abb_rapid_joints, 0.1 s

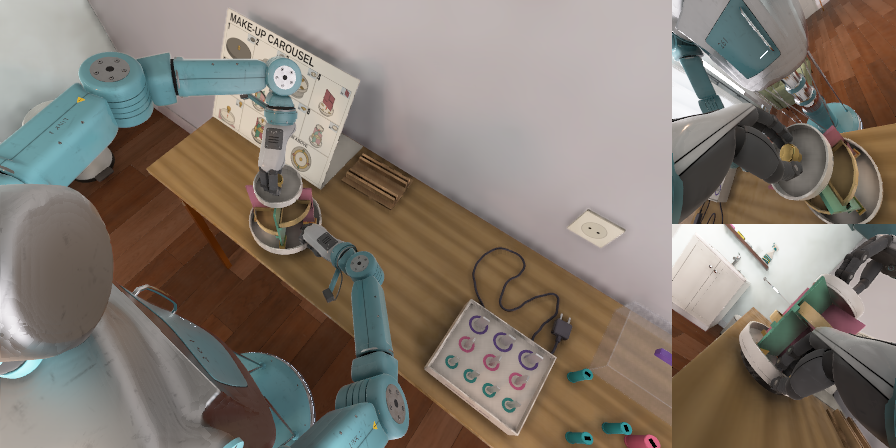R joints 39 12 -59 63 103 -38 -80, 456 66 45, 8 46 -88, 15 87 47, 1, tips 15 36 124, 23 52 125, 7 52 124. L joints 91 25 -99 62 126 -94 -113, 471 158 227, 1 0 -100, 85 52 1, 32, tips 16 -23 125, 24 -70 125, 6 -71 125. Torso joints 390. Base. Camera 172 -249 923, 37 29 -88, 63 -78 1
T_ROB_R: MoveAbsJ [39.4,12.3,-58.8,62.9,103.3,-38.4,-79.5], vmax, fine, tool0;
T_ROB_R: g_MoveTo 0.9;
T_ROB_R: Set_thumb [14.6,36.2,124.3];
T_ROB_R: Set_index [23.4,52.2,125.4];
T_ROB_R: Set_middle [6.5,52.0,124.4];
T_ROB_L: MoveAbsJ [90.8,24.9,-98.6,61.8,126.0,-94.2,-113.1], vmax, fine, tool0;
T_ROB_L: g_MoveTo 32.3;
T_ROB_L: Set_thumb [15.7,-23.3,124.6];
T_ROB_L: Set_index [24.3,-70.4,125.3];
T_ROB_L: Set_middle [6.3,-70.6,125.0];
Set_torso [390.3];
Set_base [0.0,0.0,0.0];

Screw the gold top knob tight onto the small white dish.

T_ROB_R: MoveAbsJ [39.3,12.4,-58.8,63.1,103.3,-38.4,-79.5], vmax, fine, tool0;
T_ROB_R: g_MoveTo 0.0;
T_ROB_R: Set_thumb [14.8,47.2,120.9];
T_ROB_R: Set_index [22.6,48.6,124.1];
T_ROB_R: Set_middle [5.6,44.2,120.0];
T_ROB_L: MoveAbsJ [91.2,35.6,-98.5,75.1,128.3,-76.1,-89.6], vmax, fine, tool0;
T_ROB_L: g_MoveTo 32.5;
T_ROB_L: Set_thumb [15.6,-23.1,124.7];
T_ROB_L: Set_index [24.2,-70.5,125.3];
Set_base [0.0,-0.1,0.0];
